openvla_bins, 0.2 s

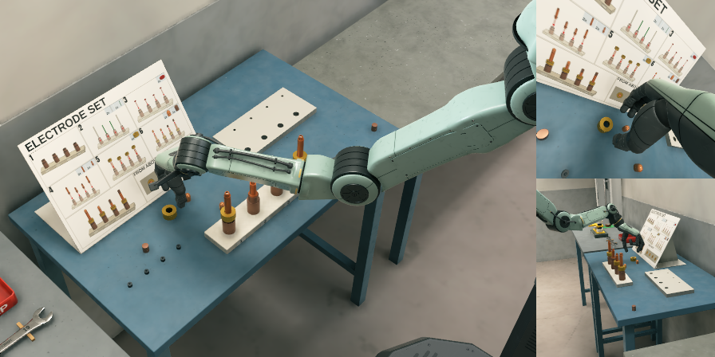R -227 34 1765, 2 68 74, -48 -64 60, 48, tips 20 22 149, 31 89 150, 8 90 150, -14 48 80. Base. Camera 1402, 0 -68 -74

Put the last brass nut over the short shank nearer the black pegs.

116 136 134 128 123 123 106 128 128 128 128 128 128 128 128 128 128 128 128 128 128 128
